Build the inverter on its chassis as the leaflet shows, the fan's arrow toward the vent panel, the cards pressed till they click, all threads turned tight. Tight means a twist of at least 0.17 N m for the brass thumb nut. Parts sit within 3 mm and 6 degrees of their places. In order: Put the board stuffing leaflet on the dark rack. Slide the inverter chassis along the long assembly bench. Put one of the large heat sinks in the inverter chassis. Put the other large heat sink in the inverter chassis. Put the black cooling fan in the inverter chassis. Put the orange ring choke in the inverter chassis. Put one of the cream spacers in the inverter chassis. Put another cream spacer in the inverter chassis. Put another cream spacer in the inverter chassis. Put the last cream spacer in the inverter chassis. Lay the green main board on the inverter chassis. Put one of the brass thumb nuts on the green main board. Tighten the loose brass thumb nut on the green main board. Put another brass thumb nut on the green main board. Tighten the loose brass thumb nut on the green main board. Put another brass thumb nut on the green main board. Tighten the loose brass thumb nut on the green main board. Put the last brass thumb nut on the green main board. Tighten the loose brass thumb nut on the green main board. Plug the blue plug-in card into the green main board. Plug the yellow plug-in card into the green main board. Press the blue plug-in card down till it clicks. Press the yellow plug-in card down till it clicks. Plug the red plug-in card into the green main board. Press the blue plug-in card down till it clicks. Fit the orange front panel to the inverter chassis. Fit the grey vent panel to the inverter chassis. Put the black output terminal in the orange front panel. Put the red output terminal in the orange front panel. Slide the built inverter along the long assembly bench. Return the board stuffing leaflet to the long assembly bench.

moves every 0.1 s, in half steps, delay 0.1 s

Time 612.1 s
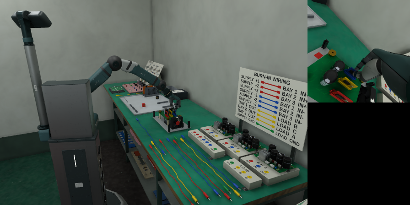C519 R533654651501600497593500536000t516539623i519551625m506544572e434559615

Rt501511496i500489496m500500497
hold
Rm500500497
R498506500
R496508500t502513495i502488494m500500498
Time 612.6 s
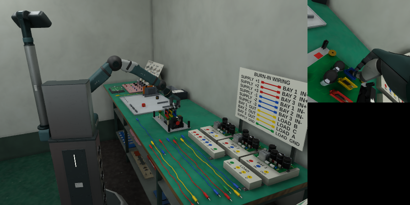C519 R533654651501600497593500536000t515539623i517551625m506544567e433559615

R496508500t502512496i502489495
R496510502t501507498i500495498
Rt501508497i500493497
Rt501504499i499497499m500500501
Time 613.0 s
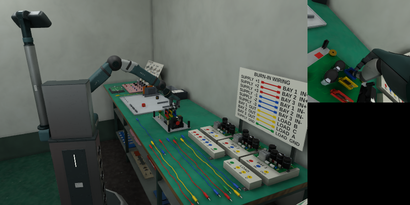C519 R532655651502600497593500536000t516539624i518552625m506544566e433558615

Rm500500502
hold
Rm500500503
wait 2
R498512500
